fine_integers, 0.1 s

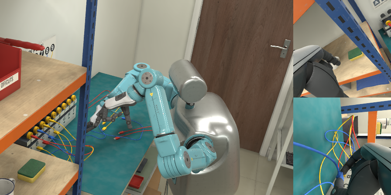R 576 -173 878, 64 -17 -75, 25 97 0, 5, tips 18 33 107, 18 59 109, 6 46 62. L 475 299 1210, 0 0 -100, -100 0 0, 72, tips 15 12 123, 16 -105 124, 6 -44 74. Base. Camera 565 1471 1938, -14 -88 -46, -99 9 14
57595,-17299,87750,3051,24059,-1210,466,1839,3258,10695,1798,5882,10869,616,4567,6230,47516,29923,121017,-22206,22210,-28,7188,1521,1230,12299,1554,-10536,12380,610,-4381,7432,0,0,0

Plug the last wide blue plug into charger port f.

61388,-21526,87850,3998,23945,-1566,0,1839,4258,10095,1998,4781,10169,618,4565,6239,47519,29923,121012,-22210,22211,-26,7199,1517,1199,12309,1587,-10566,12422,613,-4380,7420,10,16,0
